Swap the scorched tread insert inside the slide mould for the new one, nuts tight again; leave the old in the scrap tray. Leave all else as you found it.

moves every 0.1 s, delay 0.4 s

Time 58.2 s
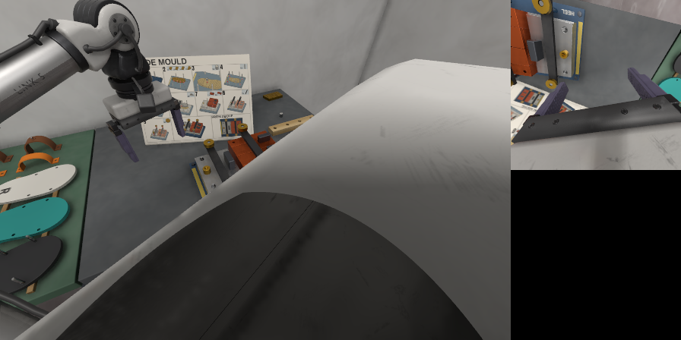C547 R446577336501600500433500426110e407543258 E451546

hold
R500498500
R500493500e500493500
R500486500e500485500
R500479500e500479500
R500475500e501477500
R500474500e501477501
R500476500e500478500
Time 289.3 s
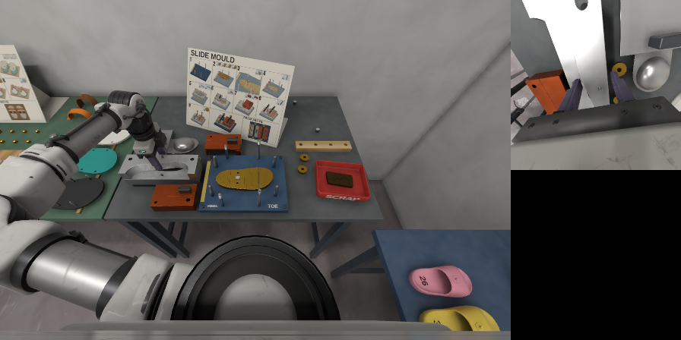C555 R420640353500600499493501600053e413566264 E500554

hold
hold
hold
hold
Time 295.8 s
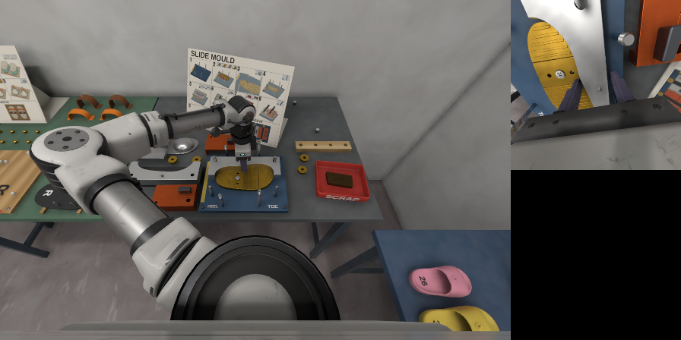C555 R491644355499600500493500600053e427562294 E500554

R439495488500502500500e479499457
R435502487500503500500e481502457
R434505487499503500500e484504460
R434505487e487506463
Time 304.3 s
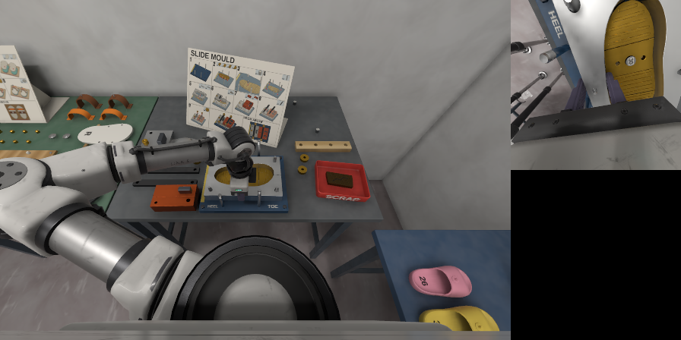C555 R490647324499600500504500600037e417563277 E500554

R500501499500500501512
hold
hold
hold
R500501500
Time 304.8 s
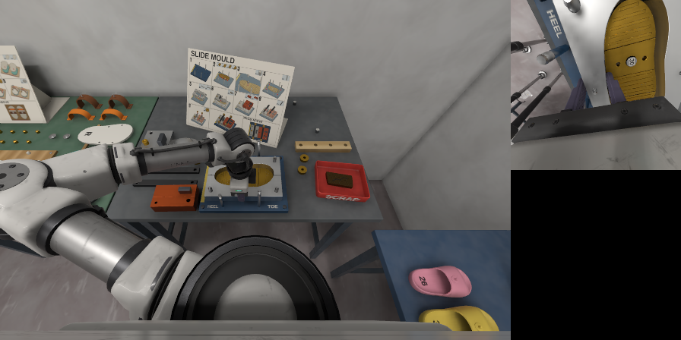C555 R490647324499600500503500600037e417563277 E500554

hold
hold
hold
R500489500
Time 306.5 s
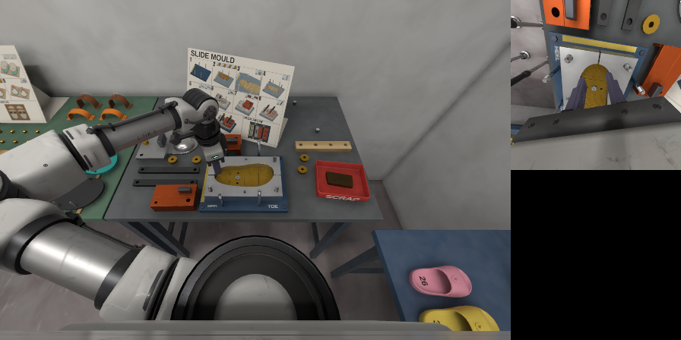C555 R465631344501600500455501589036e416556269 E500554

R449501538500472500500
R449501538500472501500
R450502537501472501500
R452501536501473501500e515511531
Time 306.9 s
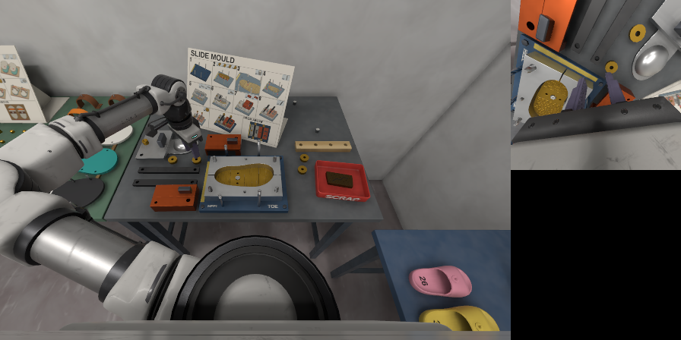C555 R444632359501600500423501563036e417558275 E500554

R458501531500476501500e518508532
R466501526500481501500
R477507518501487501500
R486512511501492501500
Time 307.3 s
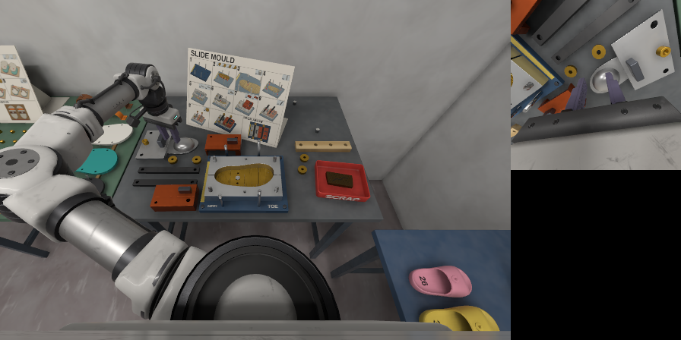C555 R423632375501600500404501528036e422564287 E500554

R494512506
R498510502500499501500
R500507501
R500504500
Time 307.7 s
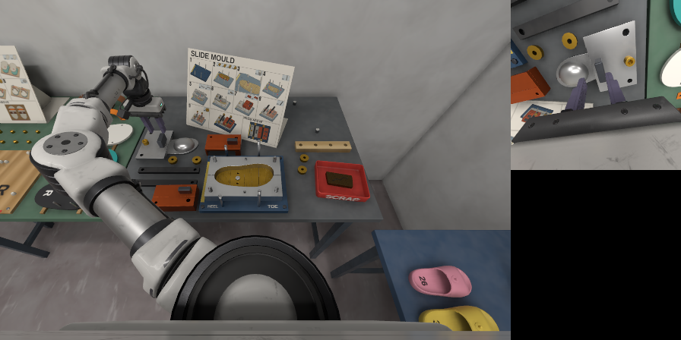C555 R411634385501600500400501504036e428568297 E500554

R501502500
hold
hold
hold
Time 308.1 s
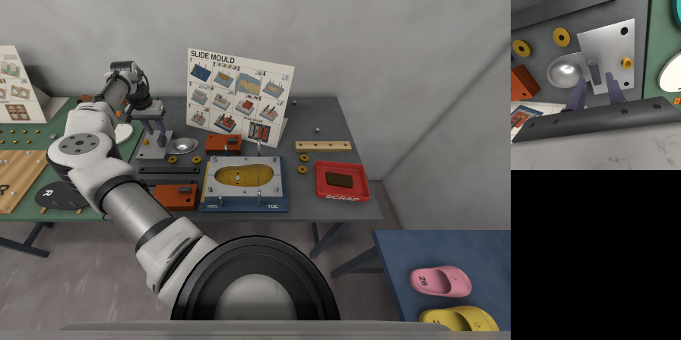C555 R410638386500600500400500502036e429570297 E500554

R501507500
R501516500
R501522500
R501523500
R501518500e501506503
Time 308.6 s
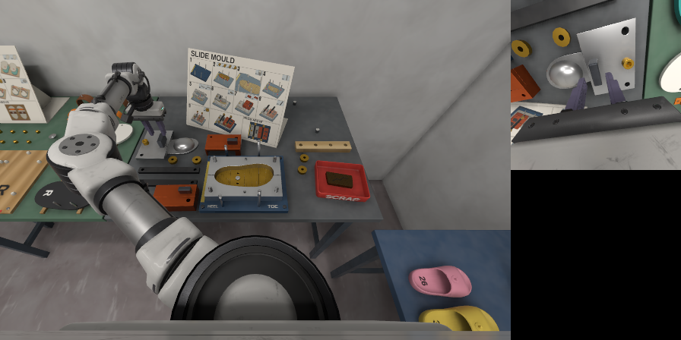C555 R410638386500600500400500502036e429570297 E500554

R500512500
R499505500
R500502500
hold
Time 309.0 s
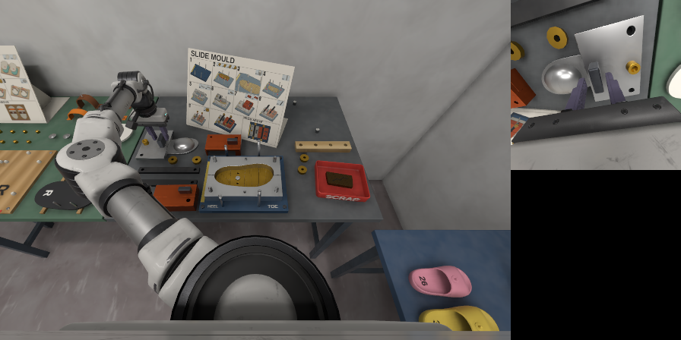C555 R411647385500600500400500502036e429575298 E500554

R500500500500500500465
R500500500
hold
hold
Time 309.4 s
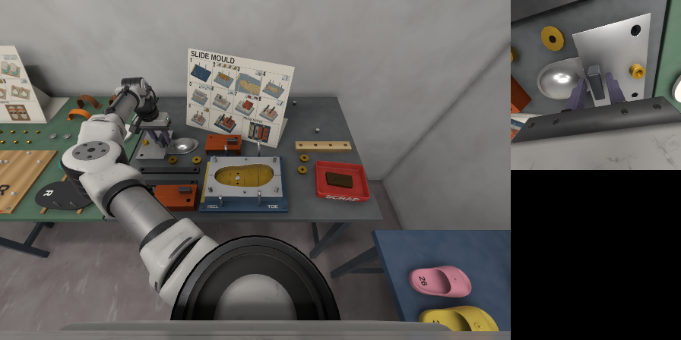C555 R411650386500600500400500502036e429575298 E500554

hold
hold
hold
hold
R500489500
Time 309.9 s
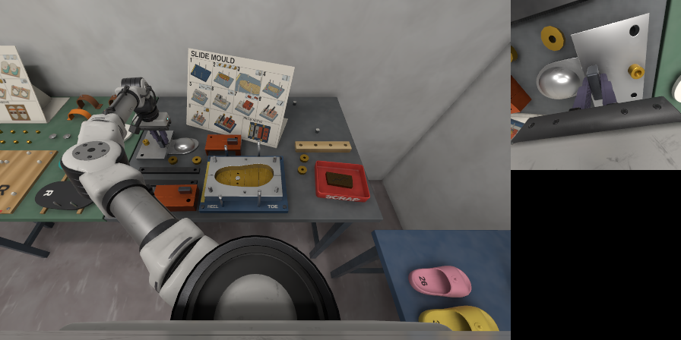C555 R411650386501600500400501502018e429575298 E500554

R501477500
R504458498
R511442493e493467488
R522442486e489464480
R532452480e488466475
R542468475e487474470
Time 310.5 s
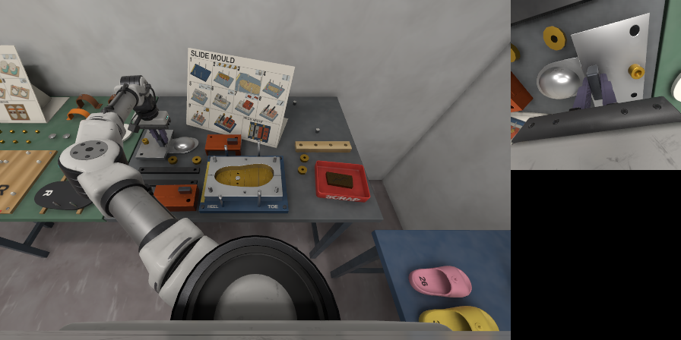C555 R411645385500600499400500502018e428571296 E500554

R547479472e489478472
R551489469e491482475
R552494468e493485478
R552497469e495487482
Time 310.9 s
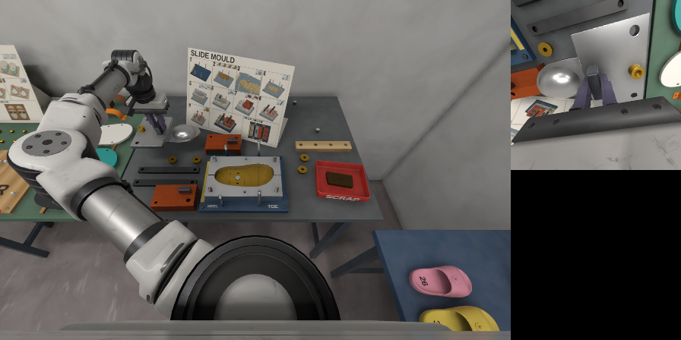C555 R421625379500600500400500501018e423558287 E500554

R552497469e497488486
R552497469e499488489
R553497469e500490492
R552497469e502488495
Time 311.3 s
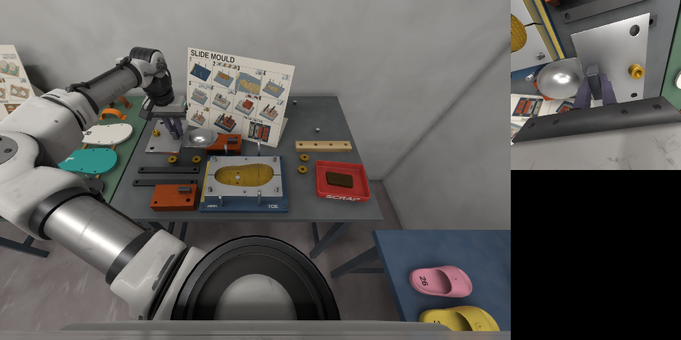C555 R439622368499600500400499501018e421553279 E500554

R551497470
R547496472e499505502
R541497476e498512505
R529502484e499508505
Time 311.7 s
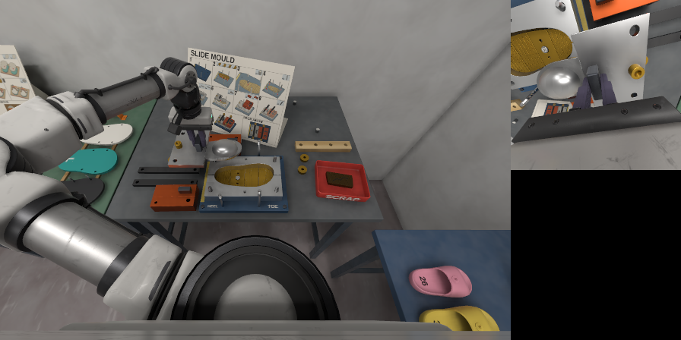C555 R462622353499600500400499501018e420547274 E500554

R518507490e500506505
R509509496e499505503
R504507498e500505503
R500503500e500502501
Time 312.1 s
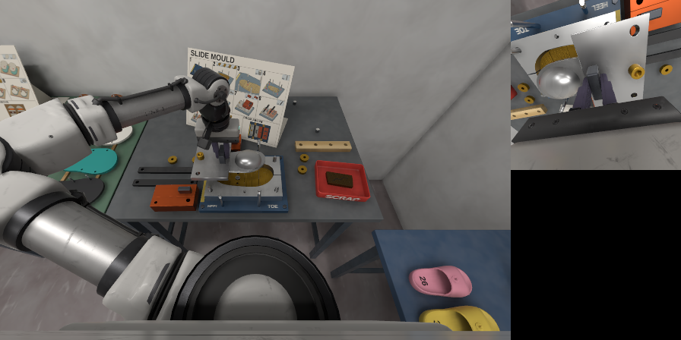C555 R480622342499600500400499502018e420549276 E500554

R500500500e500500500
R500498500e500499499
Re500499499
hold
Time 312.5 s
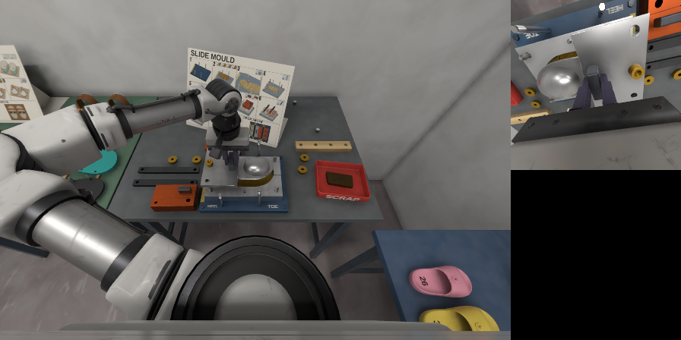C555 R483627340500600499400500502018e420551277 E500554

hold
R501502499501500499500
R501508499
R501510498
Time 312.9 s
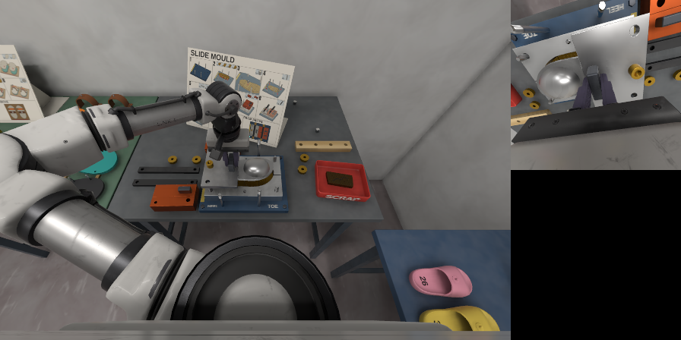C555 R483628340500600499400500502018e420551277 E500554

R501509499e500503502
R501508499e500503502
R500507499e500502501
R500506499
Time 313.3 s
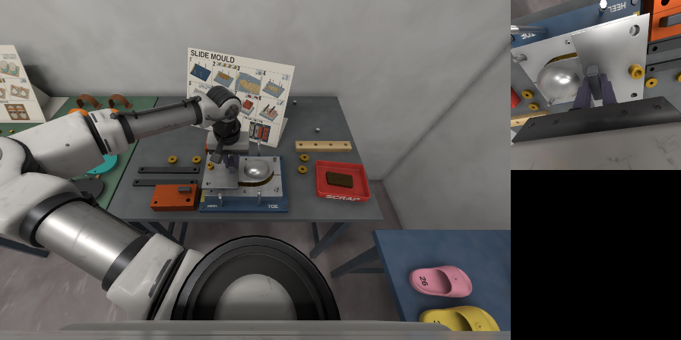C555 R484631340500600500400500501018e420553277 E500554

R500504499
R500501499
hold
hold
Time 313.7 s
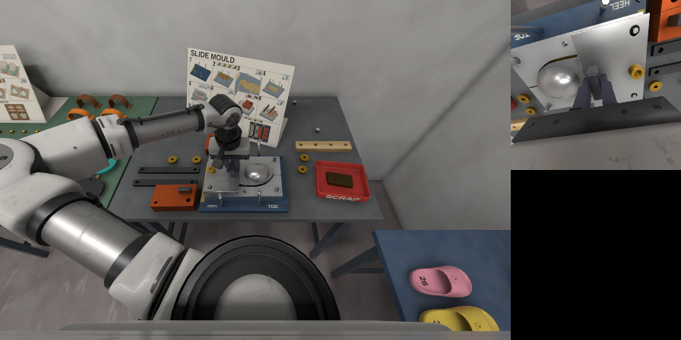C555 R484636340500600500400500502018e420555278 E500554

R500501499501500500517
hold
hold
hold
hold
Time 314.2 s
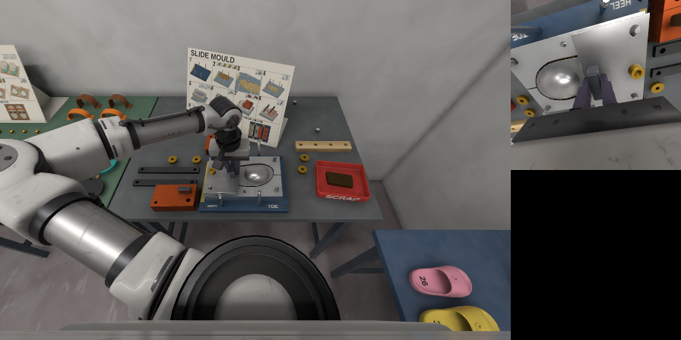C555 R484637340501600500400501502018e420556279 E500554

hold
hold
hold
R500489500
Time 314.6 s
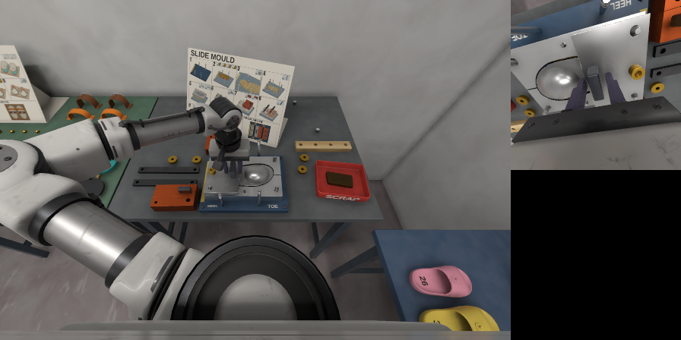C555 R484637340501600501400501502035e419556279 E500554

R500477501500500500497
R499470503500503500500
R499473508499509500500e504487501
R497484520499522501500e506496511
R496495533500535501500e507508520
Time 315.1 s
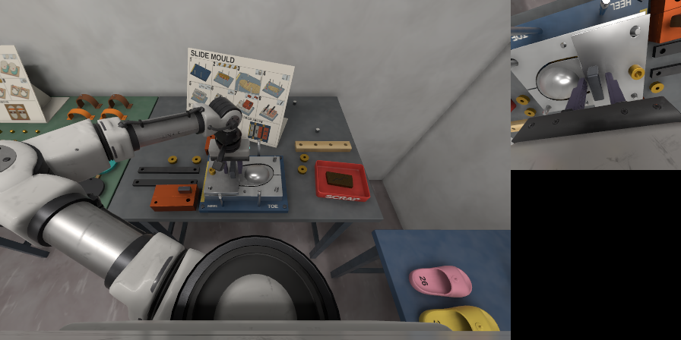C555 R484634340501600501400501502035e419554278 E500554

R495502543500548500500e509515526
R494504550500555500500e513519532
R493505552500558501500e516520534
R493505550500556501500e517517531
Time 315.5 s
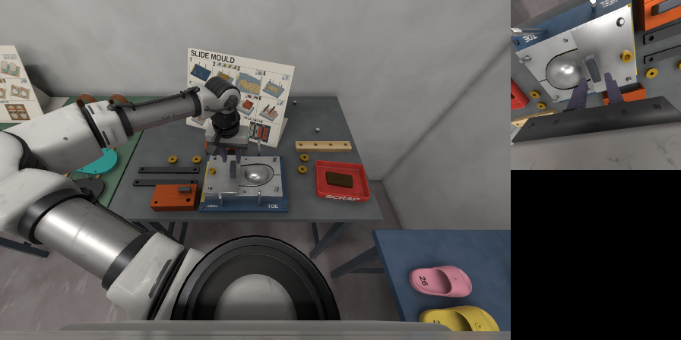C555 R483625346500600500403500524032e421553281 E500554

R494504544501549501500e517513527
R495504536501541501500e515511522
R497507525501529500500e512508517
R498511516500518500500
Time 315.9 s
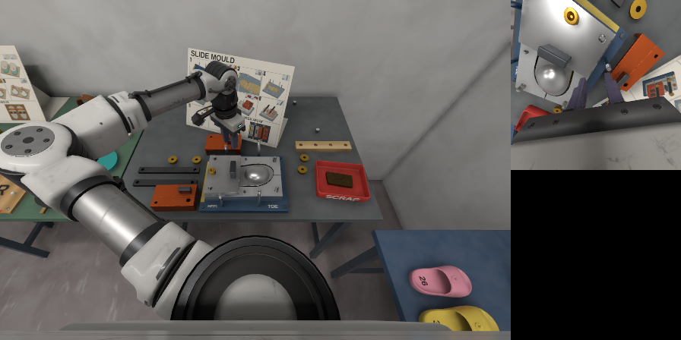C555 R481627366501600500447501585032e428561294 E500554

R499512508501509500500
R500511503
R499507500
R499504500
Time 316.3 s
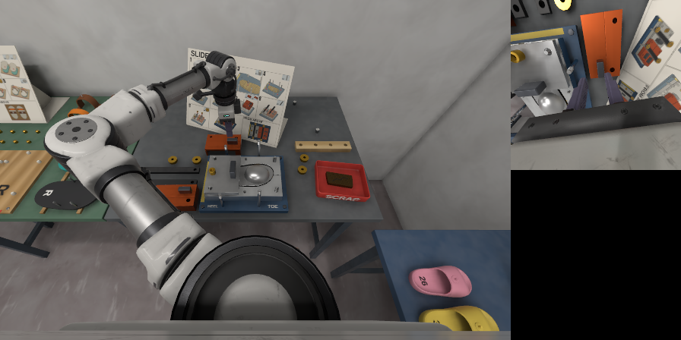C555 R479629378501600500494500600032e432564301 E500554

R500502500
hold
hold
hold
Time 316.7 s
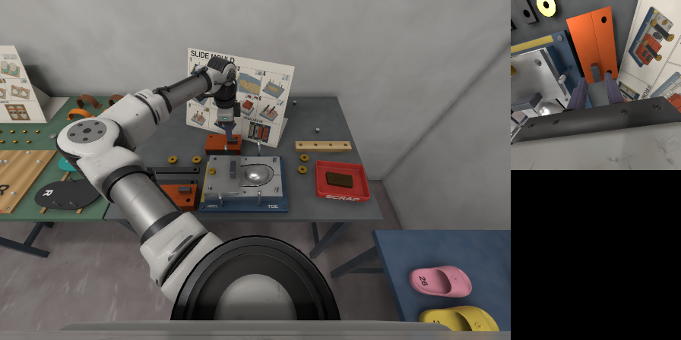C555 R479633380501600500502500600032e433566302 E500554

R500508500
R500516499
R501522499499500501500
R500522500
R500518501500500500500
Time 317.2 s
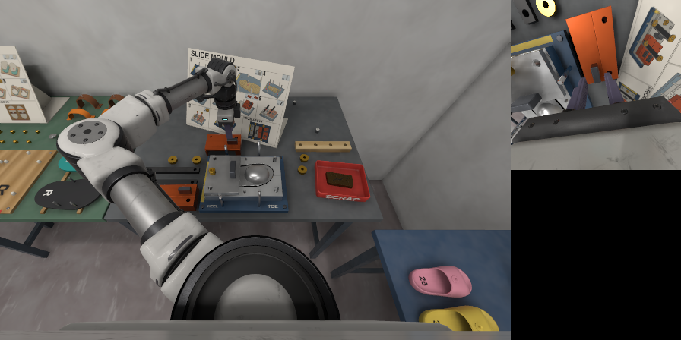C555 R479634380501600501502499600032e433567302 E500554

R499513500e500503500
R500506500e500500500
hold
hold
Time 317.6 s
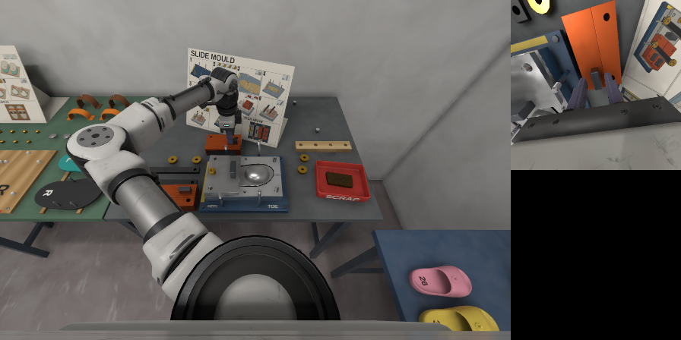C555 R479643380500600500502500600032e433572303 E500554

R500500500500500500468
hold
hold
hold
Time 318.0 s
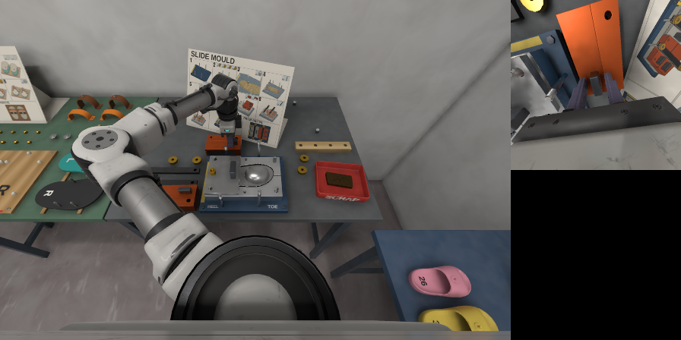C555 R479646380500600500502500600032e433573303 E500554

hold
hold
hold
hold
R500490500
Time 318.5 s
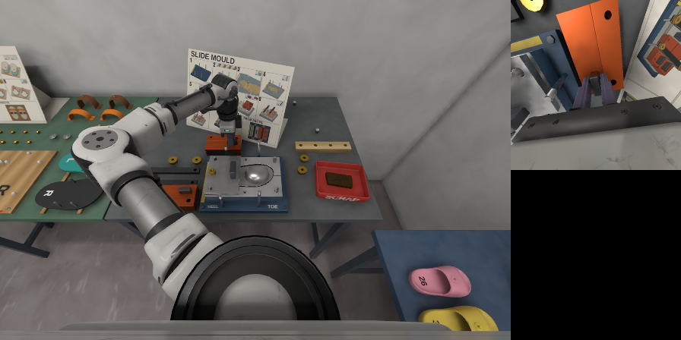C555 R479646380500600500502500600016e433573303 E500554

R500478500
R501460499e499479497
R504445496e499471495
R511440490e500469495
R519445483e500471494
R528455475e500473493
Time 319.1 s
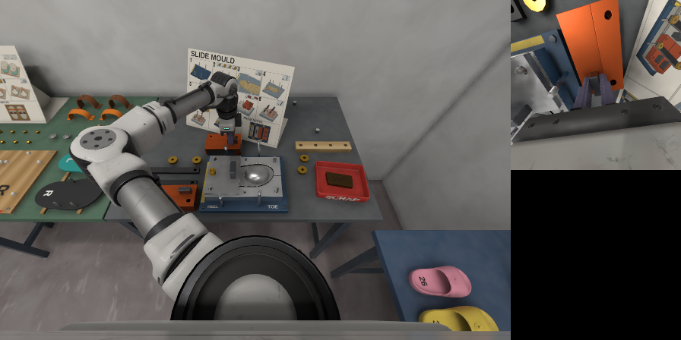C555 R479641380501600499502501600016e433569302 E500554

R534464470e501476494
R539475465e502481496
R542483462e503485498
R543487461e505487500
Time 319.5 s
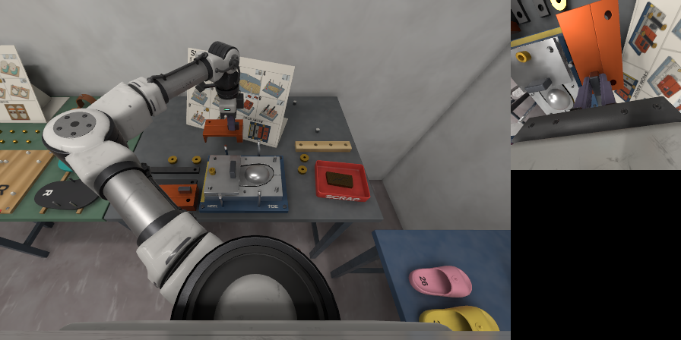C555 R485618375501600499502501600016e433557300 E500554

R541490463e507488503
R535500469e507493505
R527511476e505499506
R516522486e504507507
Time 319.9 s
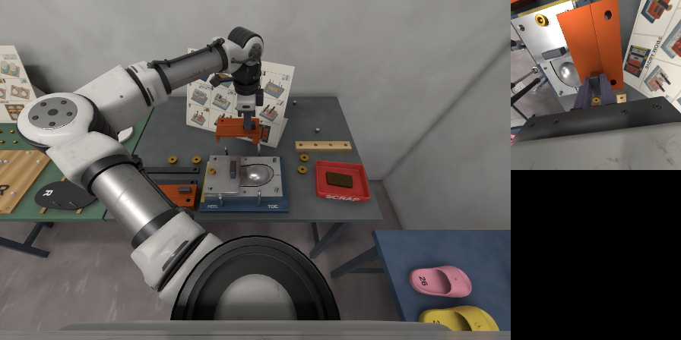C555 R501609360500600499502501600016e434551298 E500554

R507527494e501511506
R502522498e500510504
R500513499e500505502
R500505500e501500501
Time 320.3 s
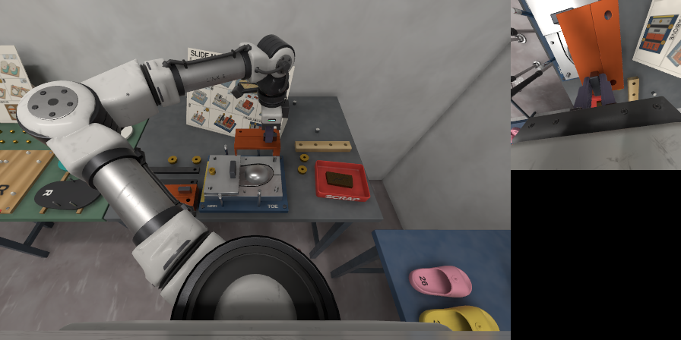C555 R514611348500600499502501600016e436551301 E500554

R500501500
hold
hold
R500497500501500501500
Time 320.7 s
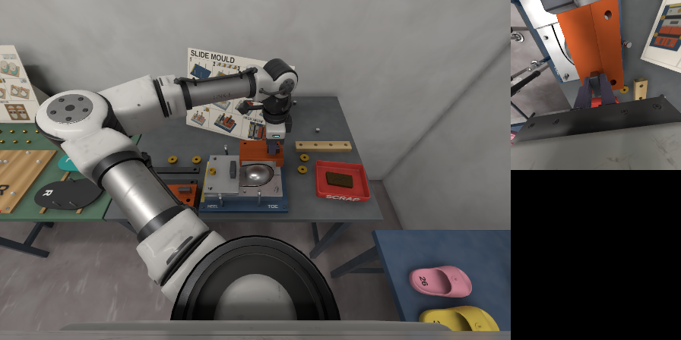C555 R515621347501600499502501600016e436554302 E500554

hold
R500498500
R500502499501500501500
R500506498
R500508498
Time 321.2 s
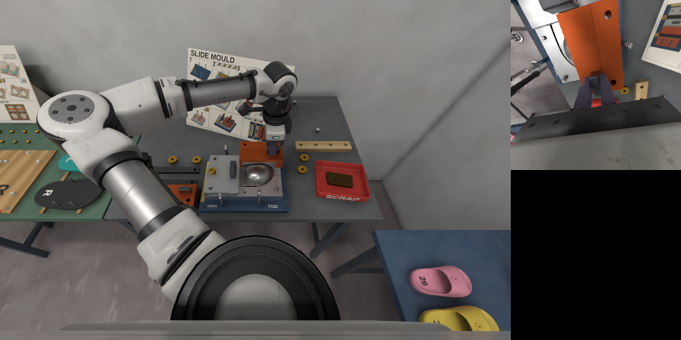C555 R515621347500600500502500600016e436554302 E500554

R500508499
R500508500
R500508501
R500507500
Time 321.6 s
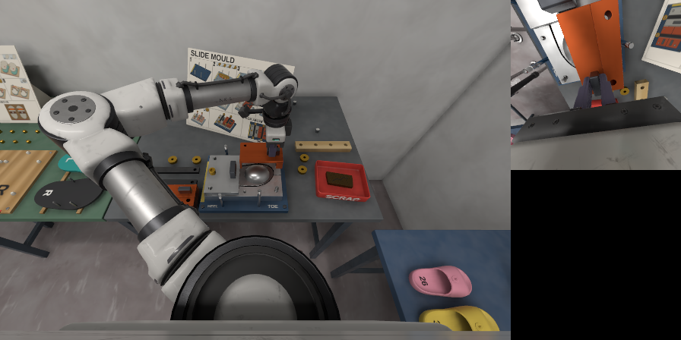C555 R515623347500600500502500600016e436555302 E500554

R499506500
R499505500e501500501
R500504500e501499501
Re502497501
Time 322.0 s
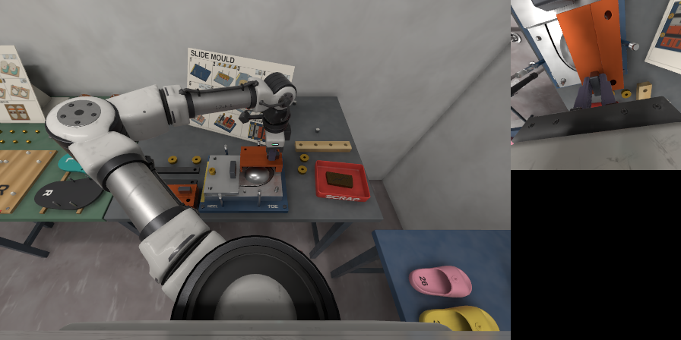C555 R515628347500600500502500600016e436558303 E500554

hold
R499497500501500501500
hold
R500500499500500500517
